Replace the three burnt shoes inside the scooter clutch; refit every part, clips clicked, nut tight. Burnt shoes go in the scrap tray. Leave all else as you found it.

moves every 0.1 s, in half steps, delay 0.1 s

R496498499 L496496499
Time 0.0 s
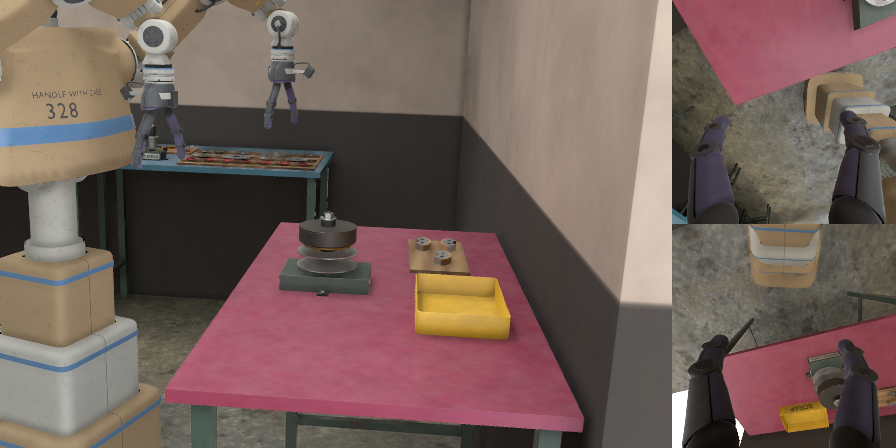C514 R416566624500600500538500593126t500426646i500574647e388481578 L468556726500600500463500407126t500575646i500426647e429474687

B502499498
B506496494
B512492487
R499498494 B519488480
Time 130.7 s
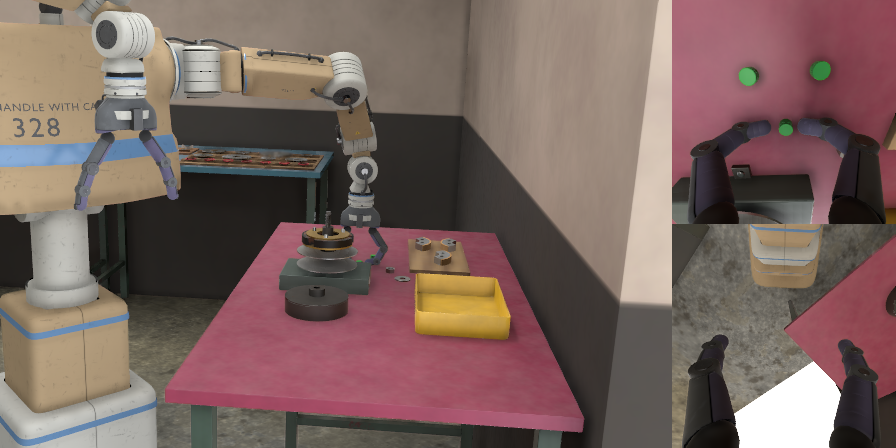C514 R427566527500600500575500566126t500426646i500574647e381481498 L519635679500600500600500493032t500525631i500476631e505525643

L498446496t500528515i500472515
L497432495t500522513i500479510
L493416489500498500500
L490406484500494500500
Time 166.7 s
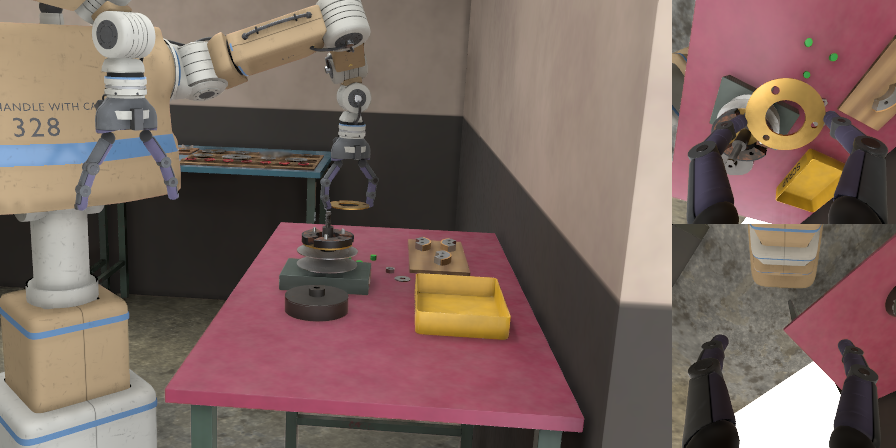C514 R427566527500600500575500566126t500426646i500574647e381481498 L513598672498600500590501544089t500555646i500449646e505501629

L527596577504500498500
L522604562
L512592539
L504570517
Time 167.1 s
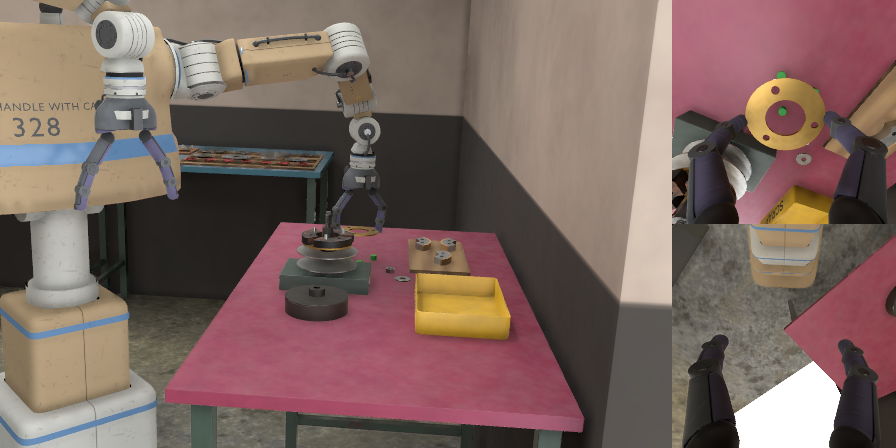C514 R427566527500600500575500566126t500426646i500574647e381481498 L519620687498600501590502544089t500555646i500449646e503516646

L500546503
L498528499
L497514500
L497508500
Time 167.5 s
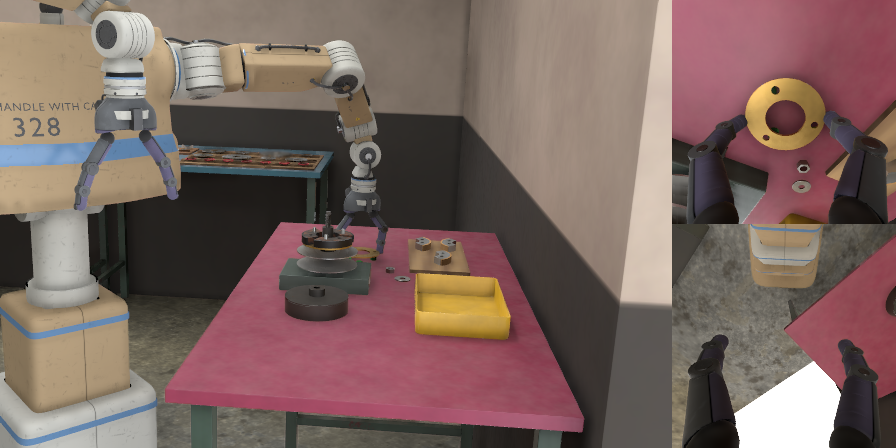C514 R427566527500600500575500566126t500426646i500574647e381481498 L519629688499600501590501544089t500555646i500449646e502521649

L497502500
hold
hold
hold
hold
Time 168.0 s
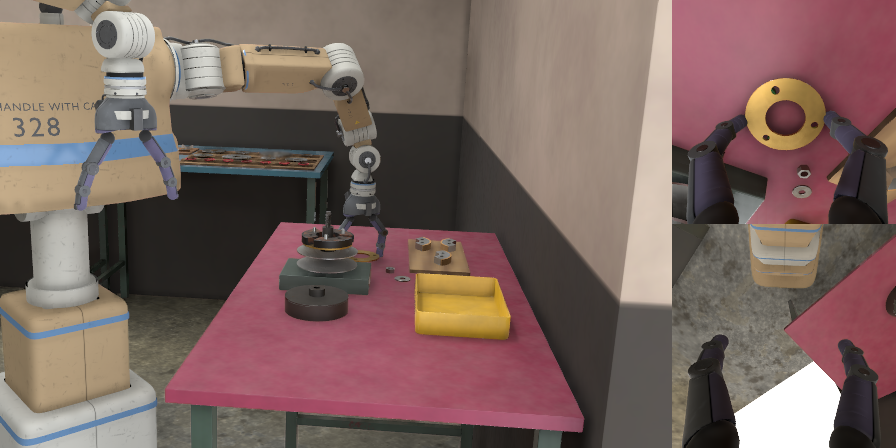C514 R427566527500600500575500566126t500426646i500574647e381481498 L519631688499600502590500544089t500555646i500449646e502521650

L497496497
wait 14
Lt500495500i500509500
Lt500498500i500503500
Lt500501500i500499500
Lt500503500i500497500
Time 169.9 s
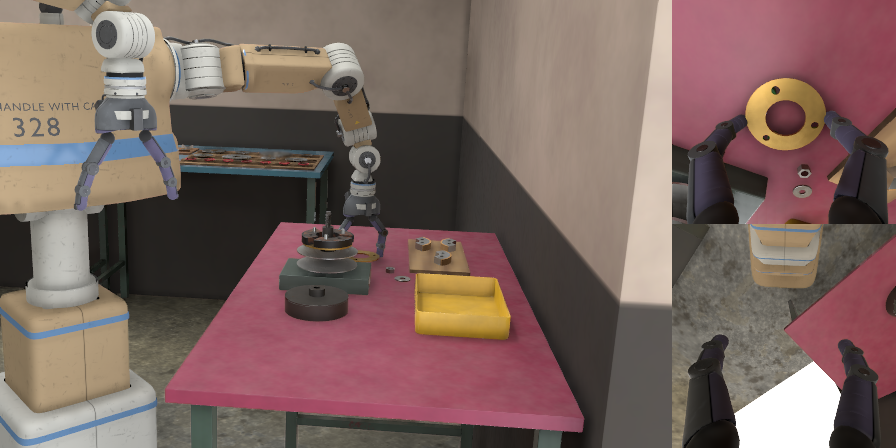C514 R427566527500600500575500566126t500426646i500574647e381481498 L519631688499600502590500544093t500557646i500448646e502521650

Lt500505500i500495500
Lt500507500i500491500
Lt500503500i500493500
Li500496500
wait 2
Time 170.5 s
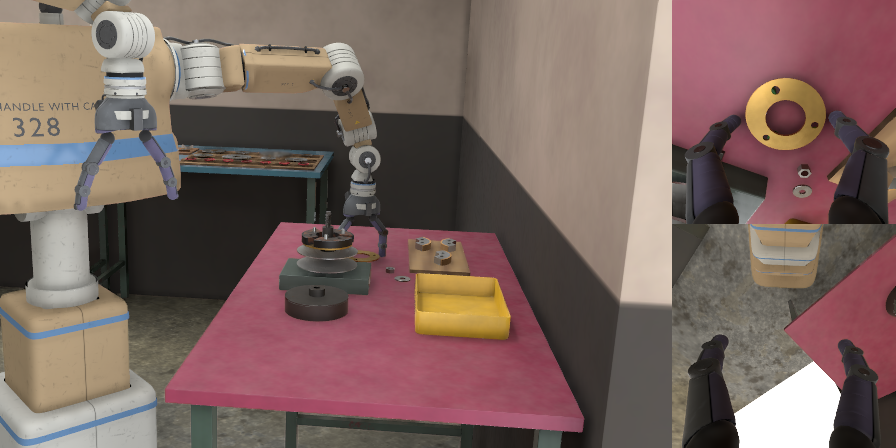C514 R427566527500600500575500566126t500426646i500574647e381481498 L519631688499600502590500544105t500561646i500440647e502521650

L497494500t500495500i500505500
L497476500i500505501
L497452497i500503500
L495420488i500503500
L489398478i500501500e508438455
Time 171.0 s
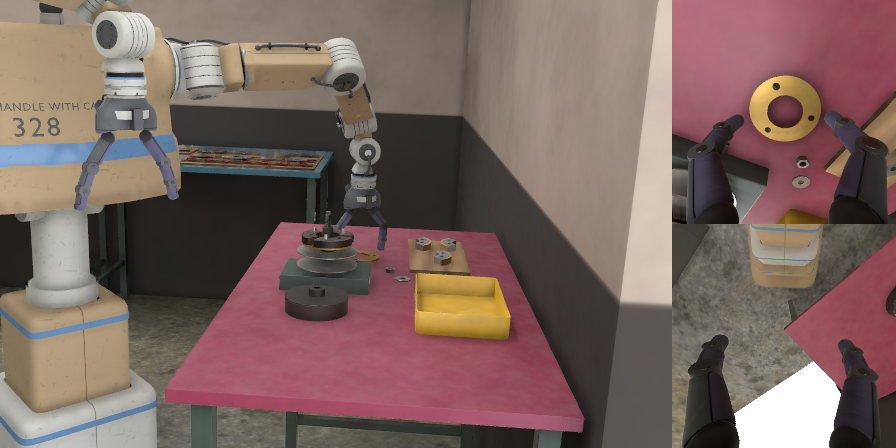C514 R427566527500600500575500566126t500426646i500574647e381481498 L519619686499600502590500544095t500556646i500445647e504516645

L483390455497502500500t500499500i500504500
L475390433497504500500t500500499i500499500
L468402409499506502500t500501500
L465420394499508502500t500501500i500498500
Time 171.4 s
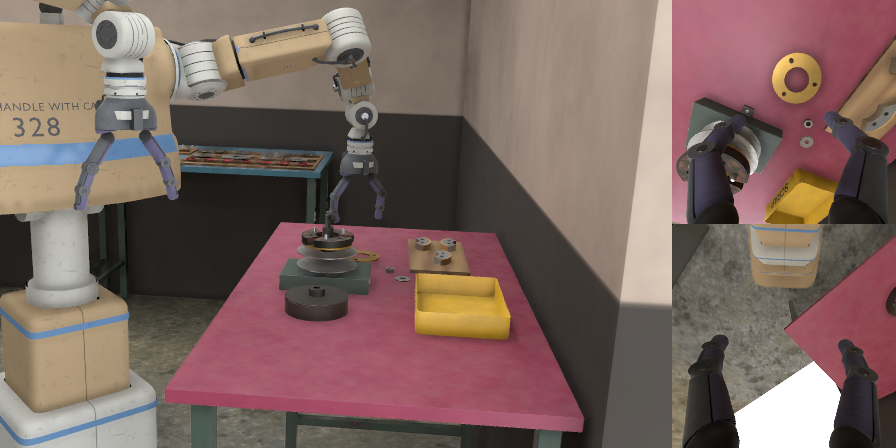C514 R427566527500600500575500566126t500426646i500574647e382481498 L515600674500600502591499541095t500556646i500445647e505500627

L460440385497508500500
L458454375497508500500
L456478374497508503500
L457500379497508503500
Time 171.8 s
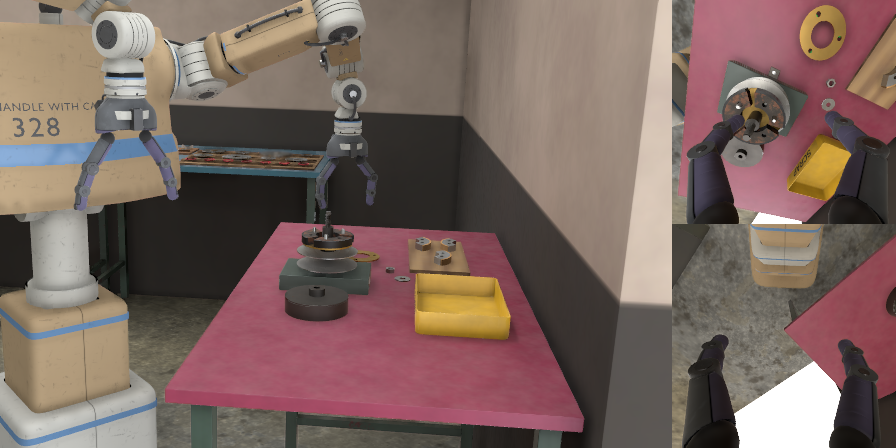C514 R427566527500600500575500566126t500426646i500574647e382481498 L507591645501600501593499536096t500557646i500445647e499492602

L465524407
L478544445
L488552474499502502500e509534489
L494550492t500497500i500502500e515534504
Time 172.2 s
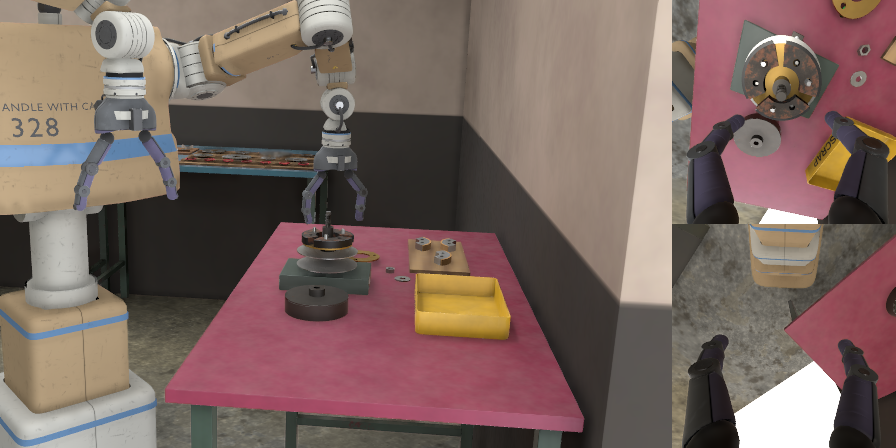C514 R427566527500600500575500566126t500426646i500574647e382481498 L503599635500600501594500534096t500557646i500445647e497497591

L496546499t500495500i500505500e516538508
L497540500t500498500i500502500
L497524500t500497500i500504500
L496508499t500501500i500499500
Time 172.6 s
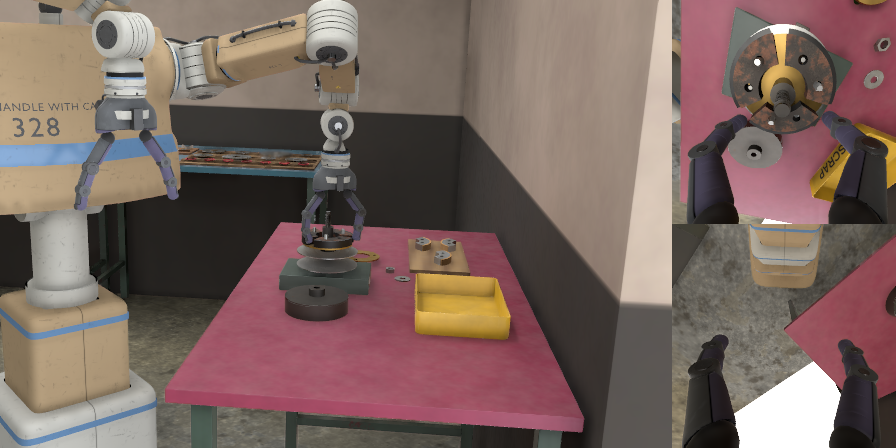C514 R427566527500600500575500566126t500426646i500574647e382481498 L503608635500600500594500534088t500553646i500448647e500504592

hold
L497496500
hold
hold
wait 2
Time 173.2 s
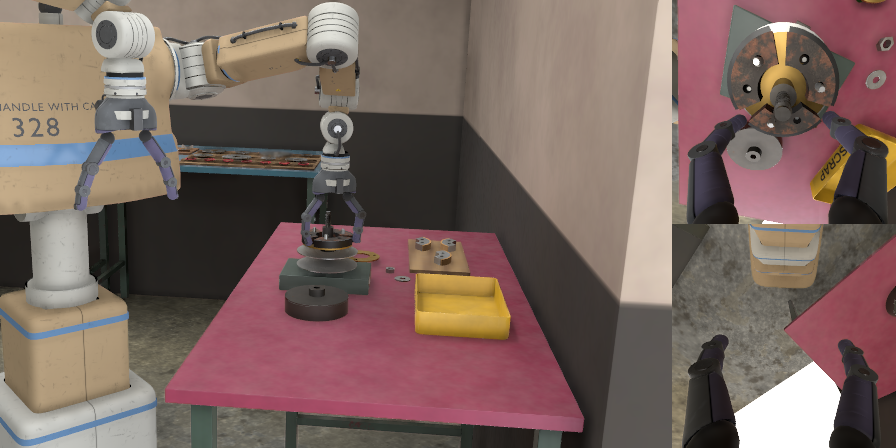C514 R427566527500600500575500566126t500426646i500574647e382481498 L503608635500600500594500534087t500552646i500448647e500504592

Lt500494500i500504500
hold
Li500504500
Lt500500501i500502500
Lt500497500i500508500
Lt500493500i500512500
Li500511500
Lt500492500i500512500
Lt500492500
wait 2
L497488500
L497480500498498499500
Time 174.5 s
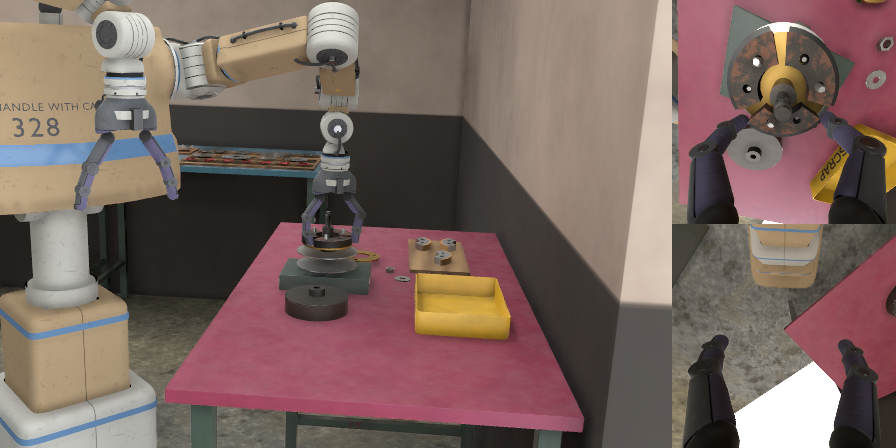C514 R427566527500600500575500566126t500426646i500574647e382481498 L503607635500600500594500534084t500550646i500450647e500503592

L497474500
L497474500
L497474500
L497472500
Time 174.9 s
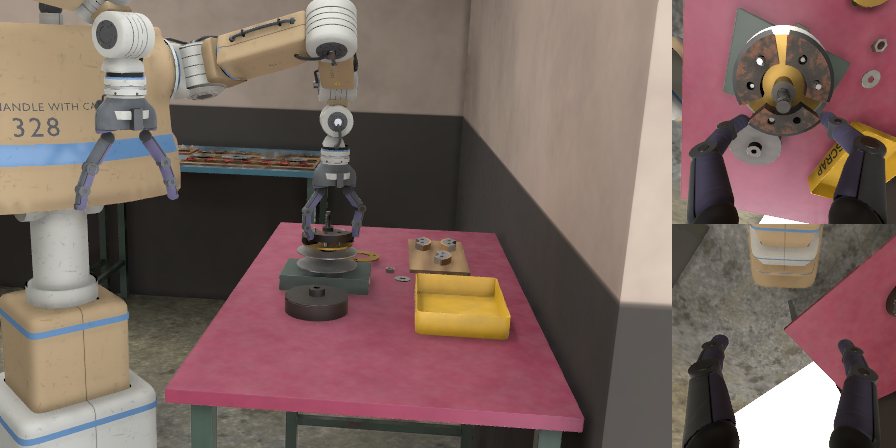C514 R427566527500600500575500566126t500426646i500574647e382481498 L503603635500600500594500534084t500551646i500450647e498500592

L497466500
L497458500
L497450500
L497446500
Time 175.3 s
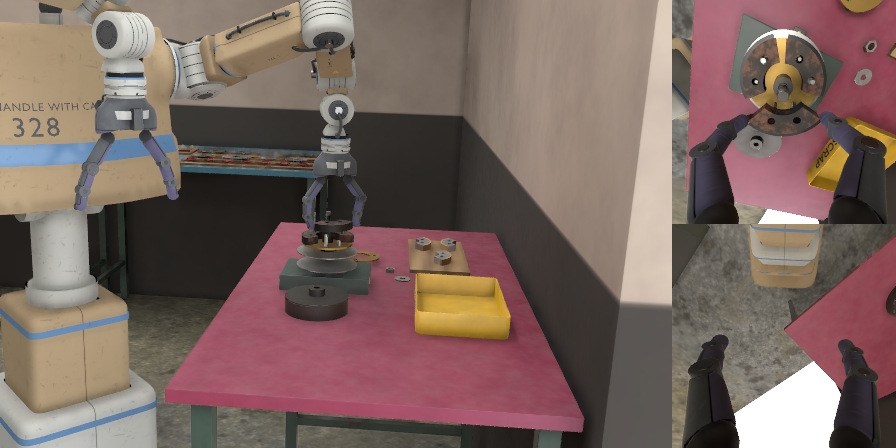C514 R427566527500600500575500566126t500426646i500574647e382481498 L503595634500600500594500534084t500551646i500450647e495494591

L497446500
L501450498500504500500
L525464492501522496500
L552484481502544491500
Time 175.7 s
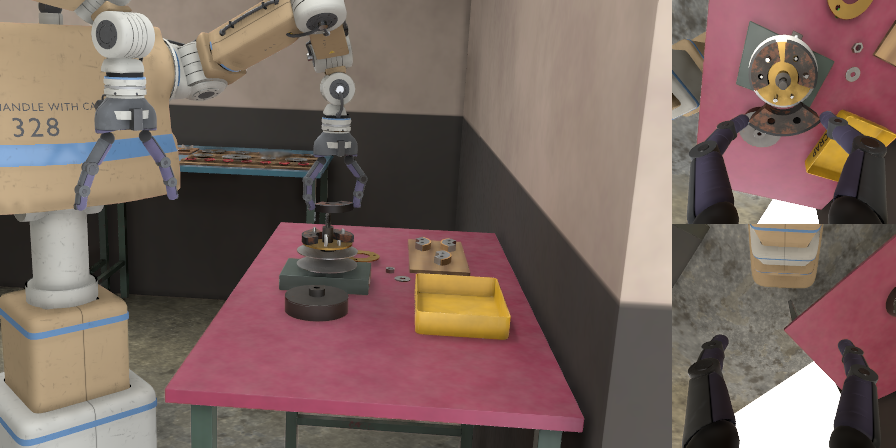C514 R427566527500600500575500566126t500426646i500574647e382481498 L505586634501600500596499529084t500551646i500450647e491487589

L578504471503564487500
L594518464504578483500
L600528460505584481500
L603534460508584481500e519544495
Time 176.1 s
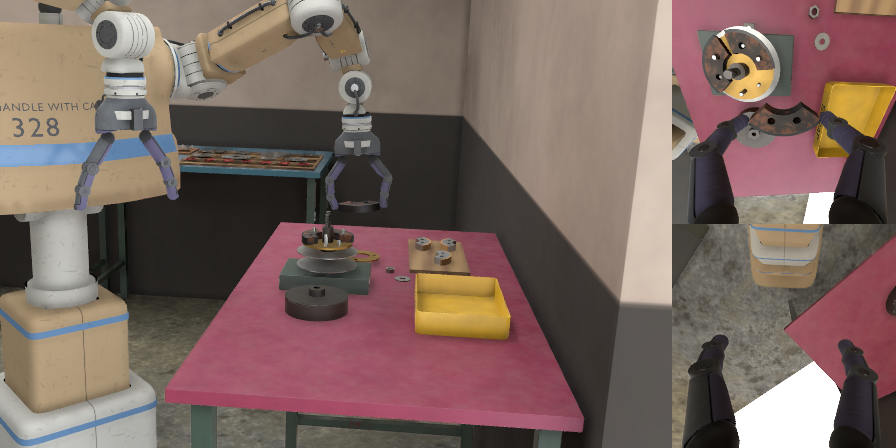C514 R427566527500600500575500566126t500426646i500574647e382481498 L525589627511599500597489477084t500551646i500450647e493493587

L603538460511584480500
L603540460512584479500
L601544462516584477500
L603546463519582477500
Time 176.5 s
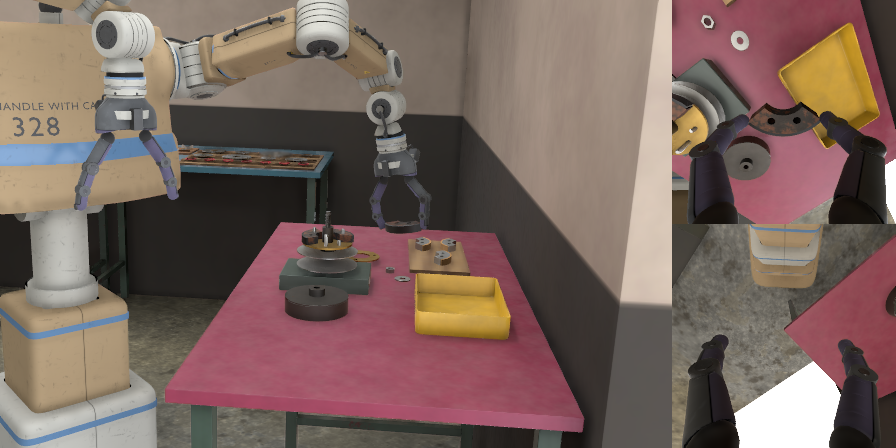C514 R427566527500600500575500566126t500426646i500574647e382481498 L544597620522598498570483430084t500550646i500450647e497505586

L601548462521580478500
L601550462523580478500
L594552464523576478500
L582552469522566479500
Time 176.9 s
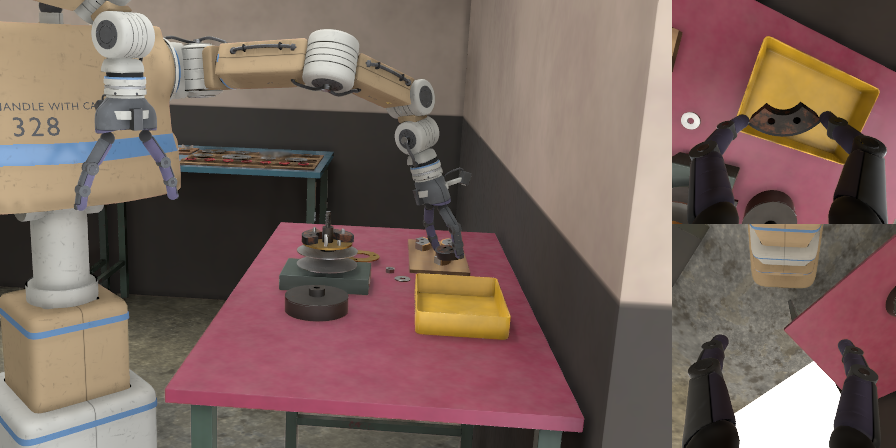C514 R427566527500600500575500566126t500426646i500574647e382481498 L566608611534594498518491402084t500550646i500450647e500521588

L552548481514544486500
L522544492506520492500
L504542501
L499540502
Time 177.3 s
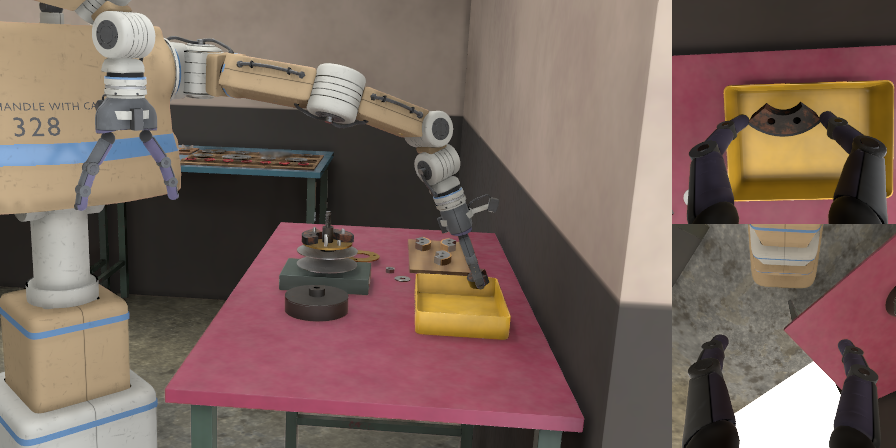C514 R427566527500600500575500566126t500426646i500574647e381481498 L576619608539592496491500400084t500551646i500450647e502532593

L496534502
L496528502
L496518502
L496510499
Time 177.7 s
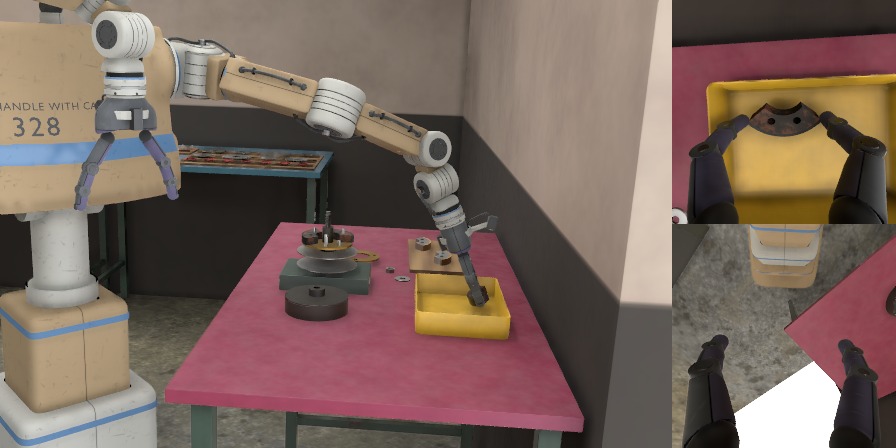C514 R427566527500600500575500566126t500426646i500574647e382481498 L576628608540592496491500400084t500551646i500450647e502537595

L496502499
hold
hold
hold
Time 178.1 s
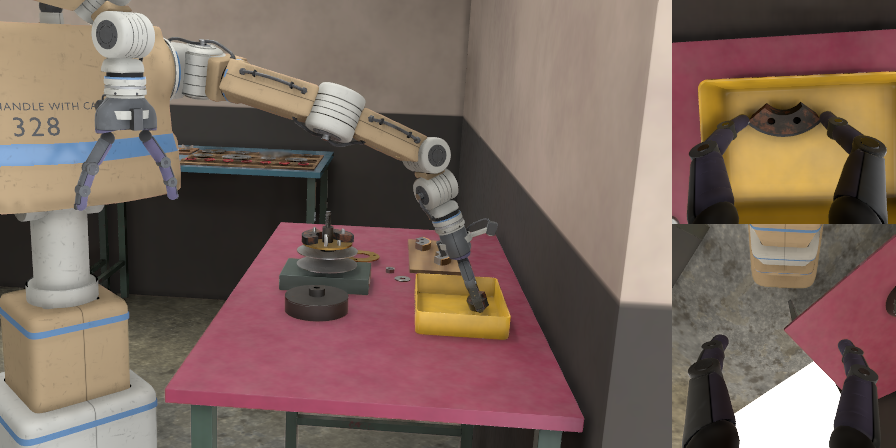C514 R427566527500600500575500566126t500426646i500574647e382481498 L576628608540592496491500400084t500551646i500450647e502538595

hold
L495494503
hold
hold
hold
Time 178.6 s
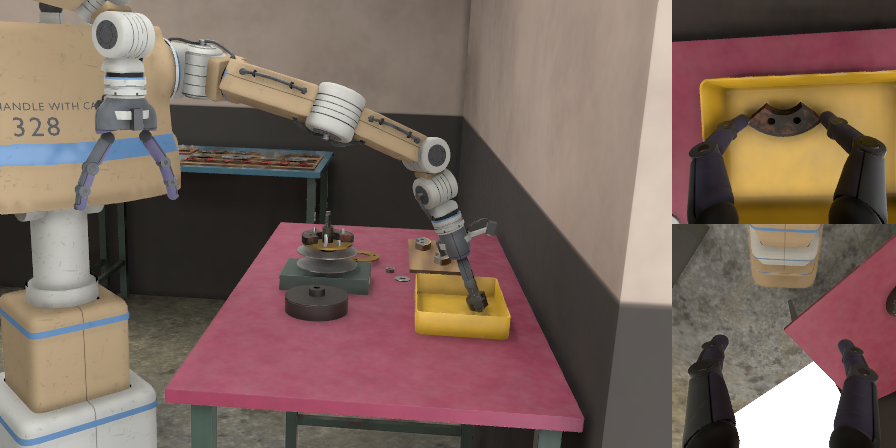C514 R427566527500600500575500566126t500426646i500574647e382481498 L576628608540592496491500400084t500551646i500450647e502537595

Lt500496500i500506500
Lt500499500i500500501
Lt500502500i500498500
Lt500504500i500496500
L496496499t500505500i500496500
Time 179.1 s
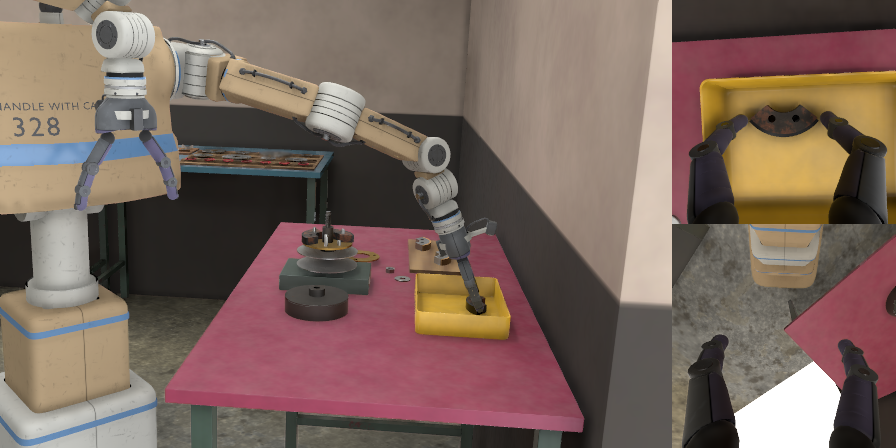C514 R427566527500600500575500566126t500426646i500574647e382481498 L576628608540592496491500400090t500553646i500447647e502537595

hold
hold
L496496502
L492484504
L485462506
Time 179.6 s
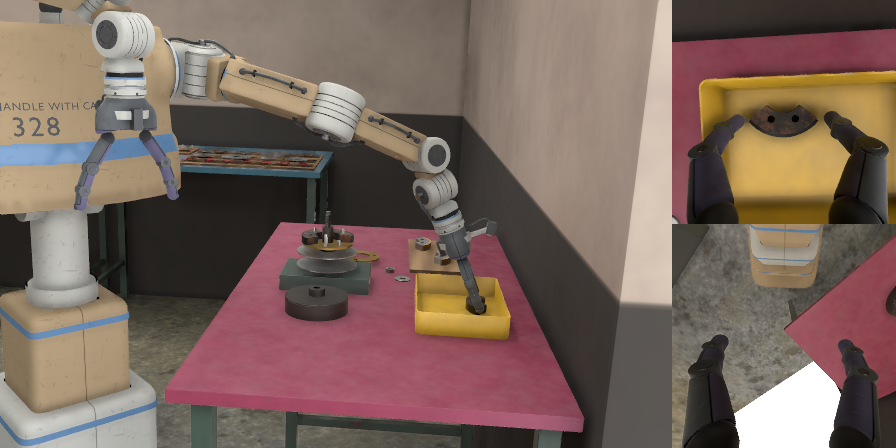C514 R427566527500600500575500566126t500426646i500574647e382481498 L576628608540592496491500400095t500556646i500445647e502537595

L460444514502502504500e497456469
L423438530504502511500e490444461
L394434545503502515500
L383434551502502517500
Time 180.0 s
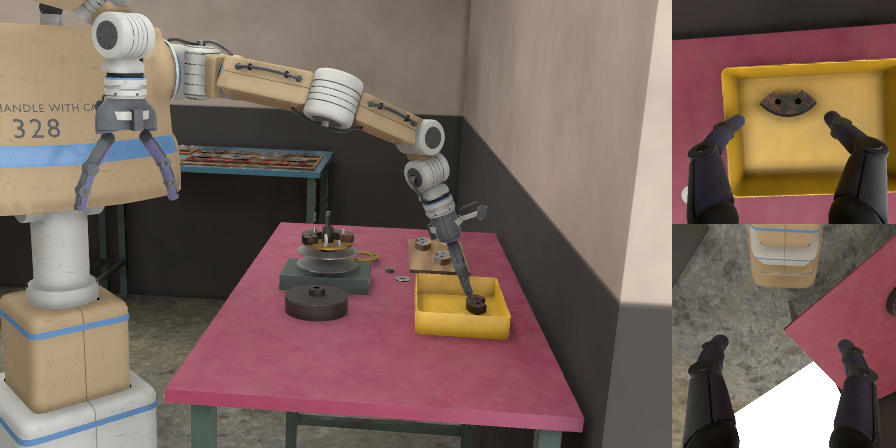C514 R427566527500600500575500566126t500426646i500574647e382481498 L563616614535594497490501401095t500556646i500445647e499526586

L378440555502504520500
Re503504503 L379442553503504521500e497452495
L375442555503504521500e499430507
L373446554502504520500e502422520
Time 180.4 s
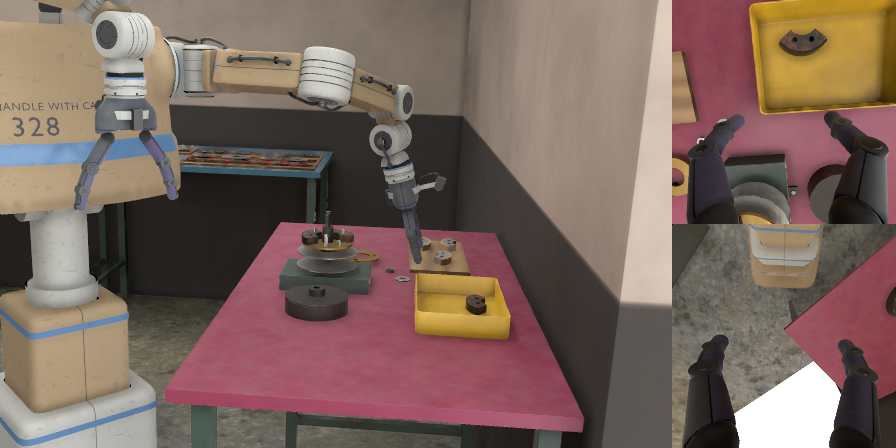C514 R427566527500600500575500566126t500426646i500574647e382482498 L541605624525597498487501401095t500556646i500445647e497515584

L369450556501504521500e503418534
L369454556502504523500e502432533
L369462556502504523500e505456535
L371468557503504521500e507464539
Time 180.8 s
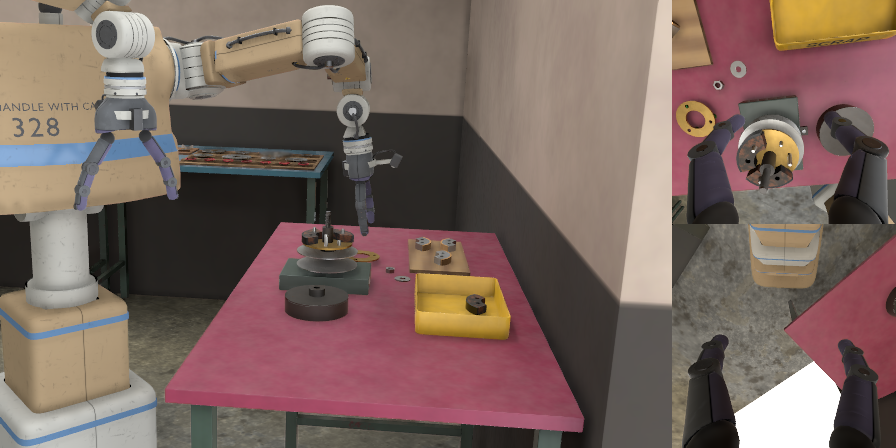C514 R427566527500600500575500566126t500426646i500574647e382481498 L511595636511599499484501401095t500556646i500445647e498501591

L385486548502504520500e509470549
L407514538502502517500e516498547
L441536524501502511500e521526535
L471546513
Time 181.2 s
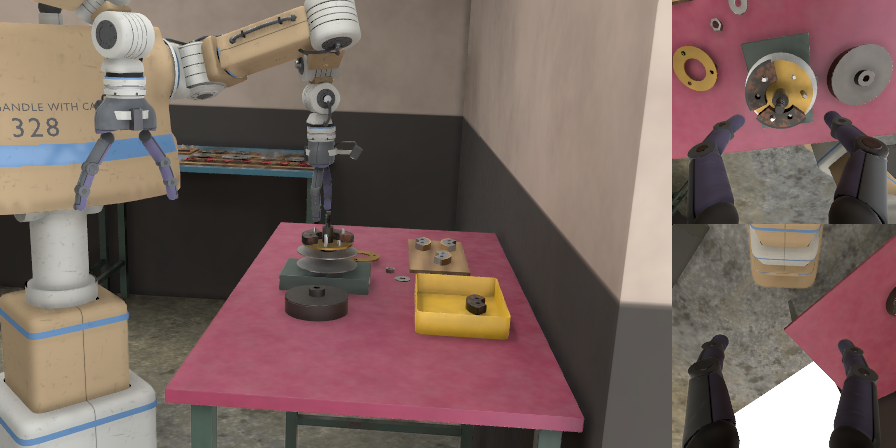C514 R427566527500600500575500566126t500426646i500574647e382481498 L493596644502600500482500402095t500556646i500445647e501500600

L492546504t500498500i500502499
L497546500
L497534500
hold
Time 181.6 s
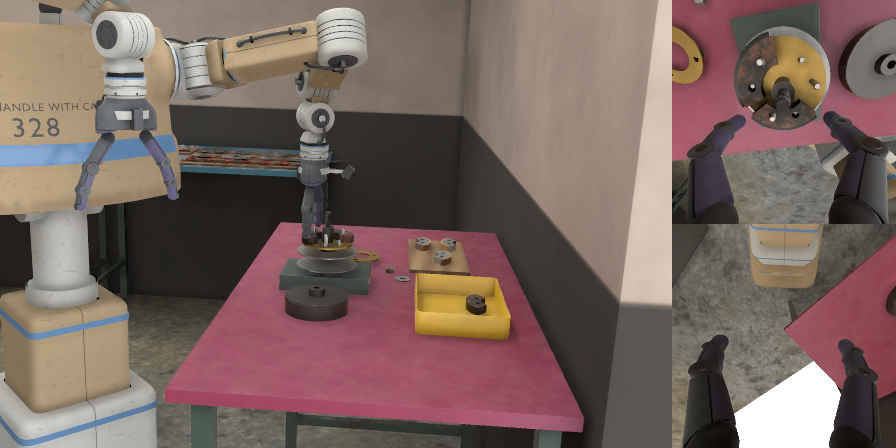C514 R427566527500600500575500566126t500426646i500574647e382482498 L492607644500600500482500402091t500554646i500447646e504508602

hold
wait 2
L497498500
L497498500500502500500
L497498500500504500500
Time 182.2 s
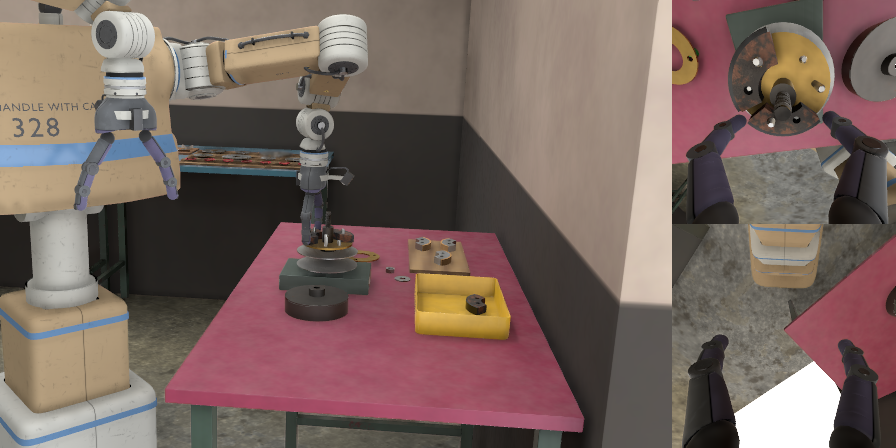C514 R427566527500600500575500566126t500426646i500574647e382481498 L492607644500600500482500402091t500554646i500447646e504508602

L497496500
hold
hold
Lt500496500i500506500
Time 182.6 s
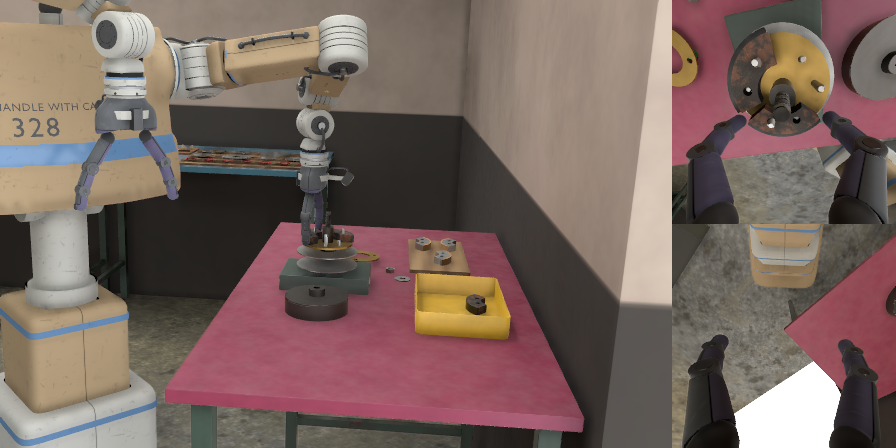C514 R427566527500600500575500566126t500426646i500574647e382481498 L492607644500600500480500402091t500554646i500447646e504508602

hold
Li500506500
Lt500501500i500503500
Lt500497501i500509501
Lt500493500i500512500
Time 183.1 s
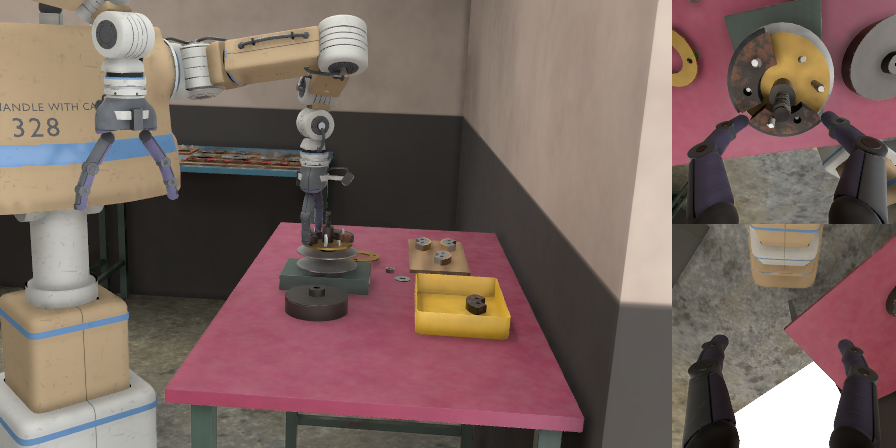C514 R427566527500600500575500566126t500426646i500574647e382481498 L492607644500600500480500402086t500553646i500451646e504508602

hold
Lt500491500i500512500
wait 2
L496488502500498500500
L496480502500496500500
L496476502
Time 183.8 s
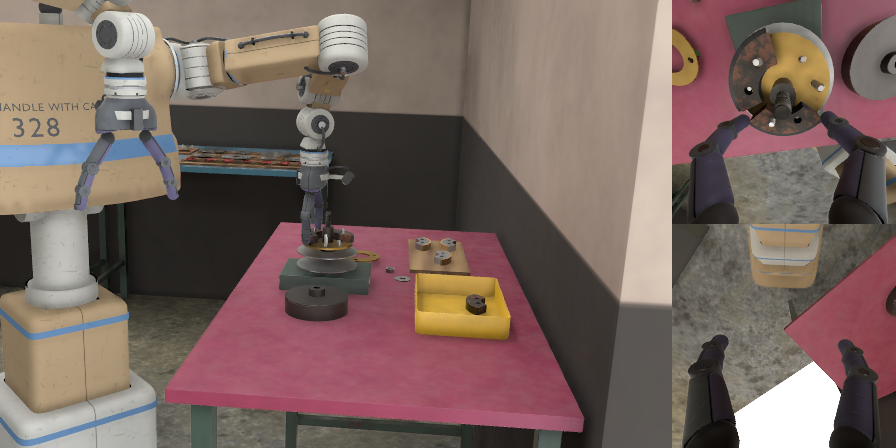C514 R427566527500600500575500566126t500426646i500574647e382481498 L492606645500600500481500402084t500552646i500451647e504507602

L497476500
L497476500
L497474500
L497468500
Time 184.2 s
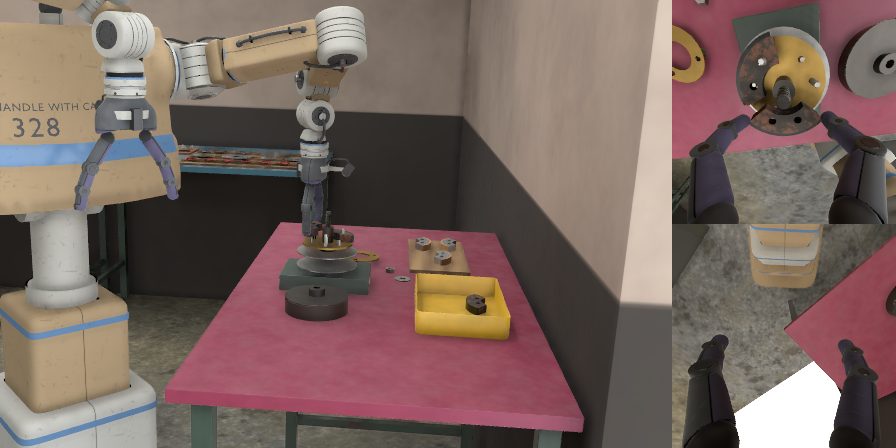C514 R427566527500600500575500566126t500426646i500574647e382481498 L492601645500600500482500402084t500552646i500452647e503503601

L497458500
L497450500
L497446500
L496446502
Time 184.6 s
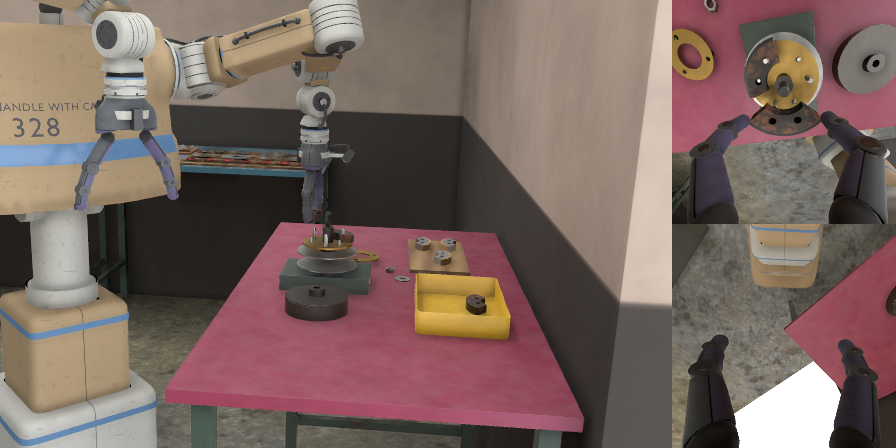C514 R427566527500600500575500566126t500426646i500574647e382481498 L492593645500600500482500402084t500552646i500452647e500496599

L498448499
L516460490500498497500
L539474480
L569494466499498494500
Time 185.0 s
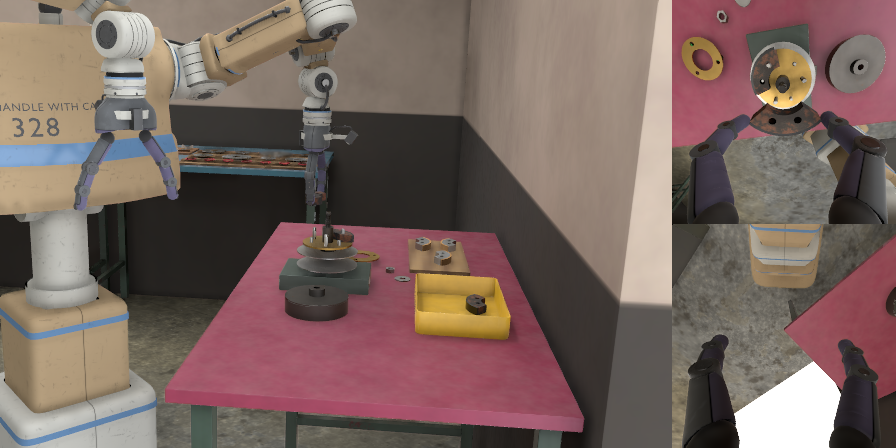C514 R427566527500600500575500566126t500426646i500574647e382481498 L498585642501600500483500401084t500552646i500452647e496491595

L592508454499496492500
L607522445499496489500e495524468
L612532442499496486500e501528477
L615540442499496486500e506534484
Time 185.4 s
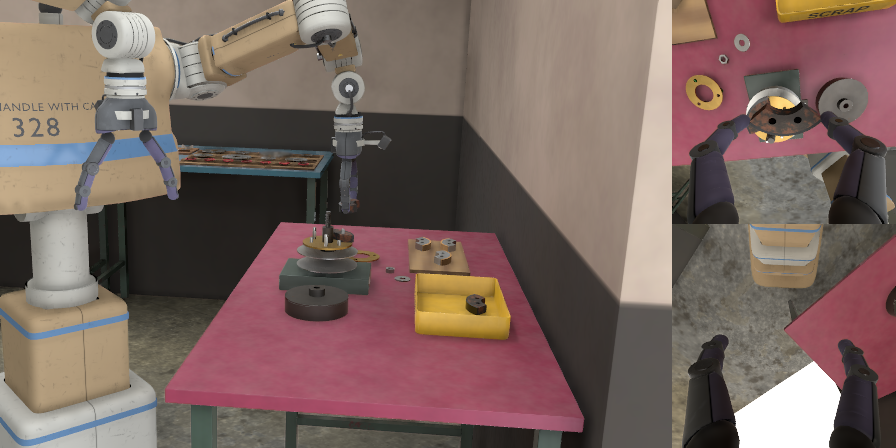C514 R427566527500600500575500566126t500426646i500574647e382481498 L521591631508600500486501401084t500552646i500452647e495496588

L611542444499496486500
L611546444497496485500
L607550445496496486500
L606558447497496487500
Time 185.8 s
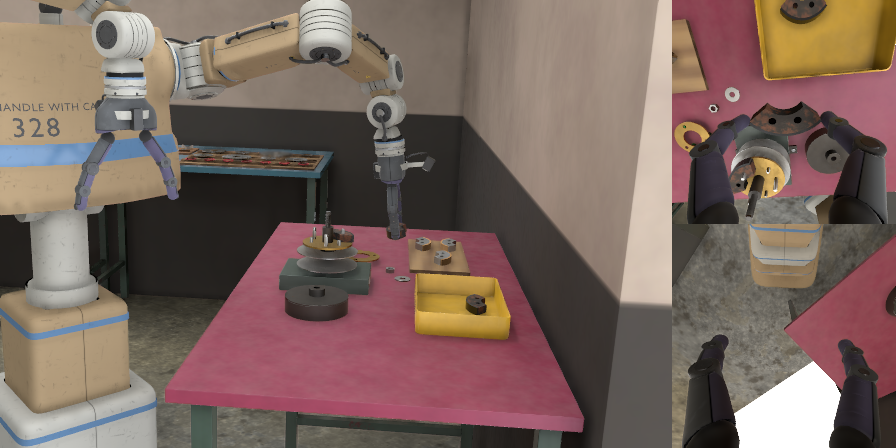C514 R427566527500600500575500566126t500426646i500574647e382481498 L542600621515599499488501401084t500552646i500452647e498505588

L600564450497496487500
L592572454497496487500
L581580461497498487500
L550572477498498490500
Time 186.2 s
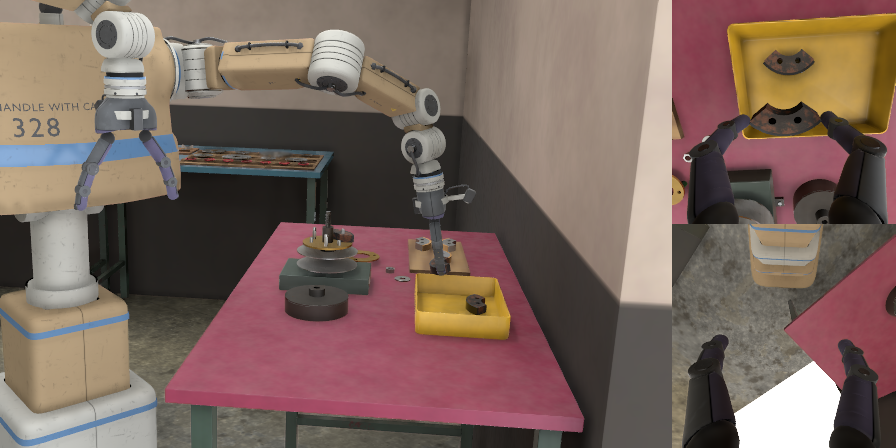C514 R427566527500600500575500566126t500426646i500574647e382481498 L563618610522598498490500400084t500552646i500452647e503519593

L524560489
L505542497
L499530502
L496518505
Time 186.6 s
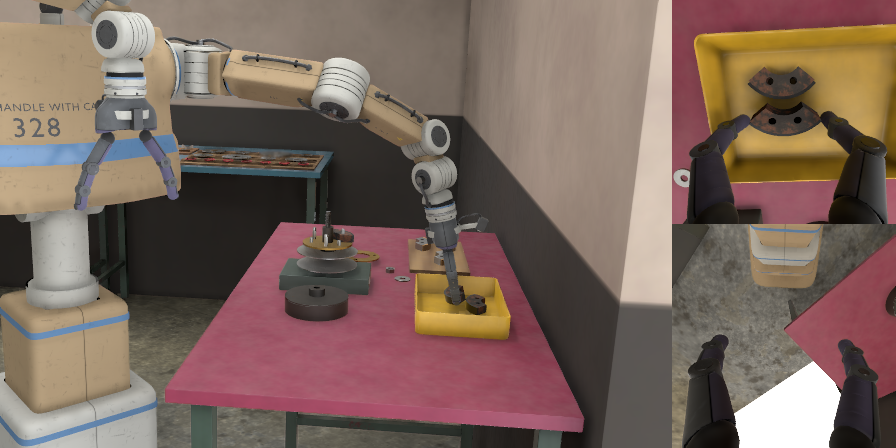C514 R427566527500600500575500566126t500426646i500574647e381481498 L565627609523597498491500400084t500552646i500452647e504529597

L496510502
hold
hold
L497494500
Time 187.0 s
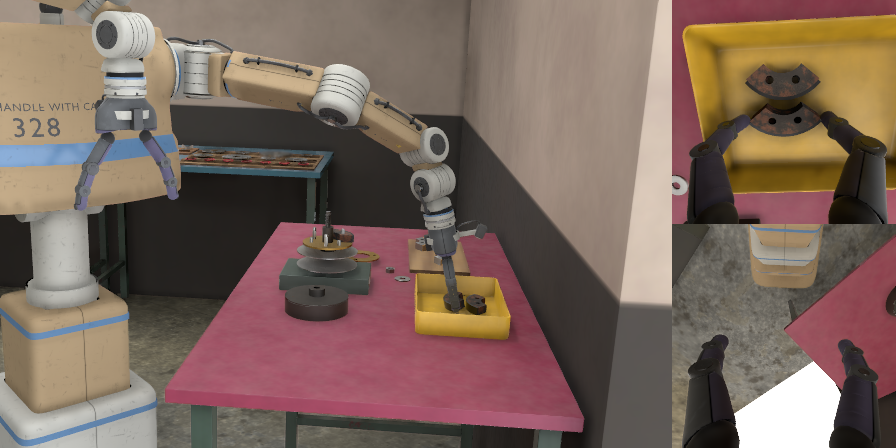C514 R427566527500600500575500566126t500426646i500574647e382481498 L565629609524597498491500400084t500552646i500452647e504530597

hold
hold
L494496501t500494500i500509500
Lt500498500i500503500
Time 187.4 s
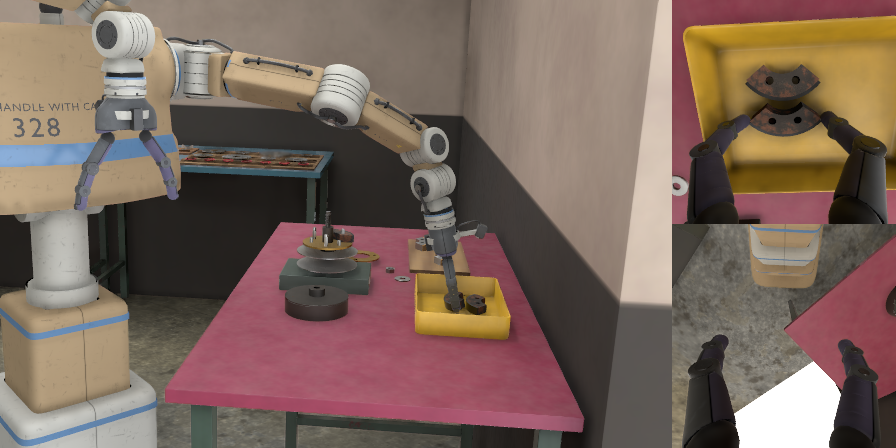C514 R427566527500600500575500566126t500426646i500574647e382481498 L565629609524597498491500400084t500552646i500451647e504530597

L496496499t500501500i500499500
Lt500503500i500497500
Lt500505500i500495500
Li500494500
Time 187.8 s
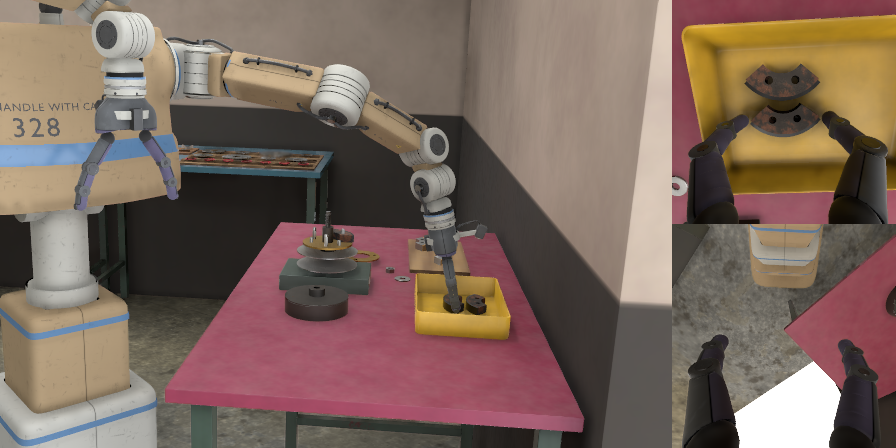C514 R427566527500600500575500566126t500426646i500574647e382481498 L565629609524597498491500400092t500556646i500447647e504530597

Lt500502500i500496500
hold
L496492502t500499500
L495472503e500478500
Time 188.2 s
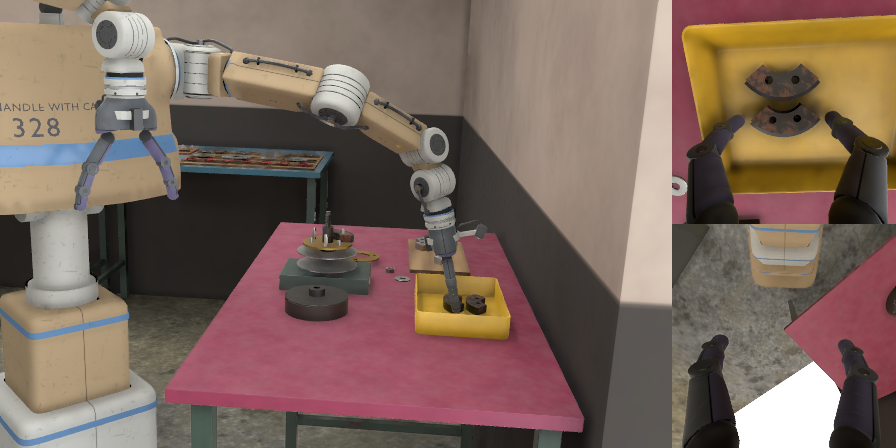C514 R427566527500600500575500566126t500426646i500574647e382481498 L565629609524597498491500400096t500557646i500445647e504530597

L488448505500496500500
L461430522496484505500
L432422545495470509500
L408420562493460512500
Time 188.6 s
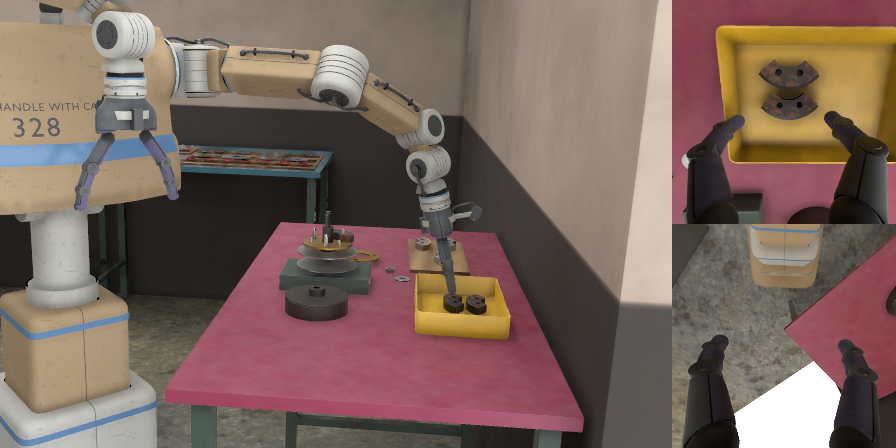C514 R427566527500600500575500566126t500426646i500574647e382481498 L556614616521598498506497400095t500556646i500445647e502517593

L397424568493456512500e489420501
L394430573493452515500
L391434573494450516500
L387436575496448517500
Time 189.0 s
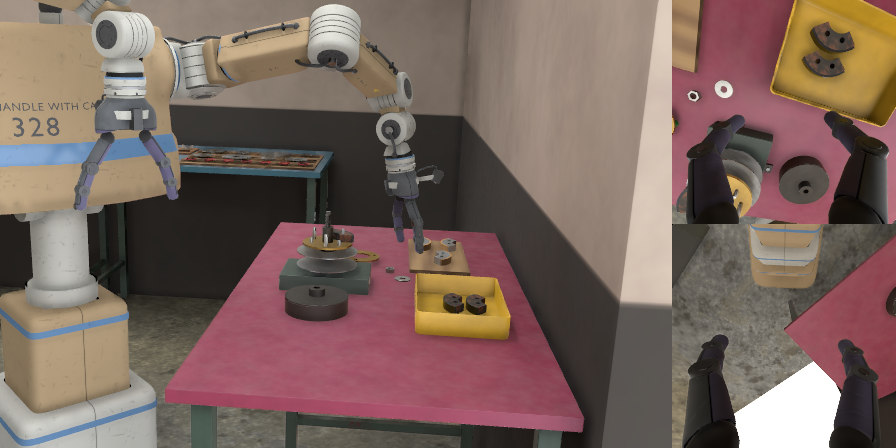C514 R427566527500600500575500566126t500426646i500574647e382481498 L534600631513599499540494408095t500556646i500445647e500501594

L385442577497448516500
L387454578497448516500
L388468576497448516500e503472547
L408500562499458514500e511496543
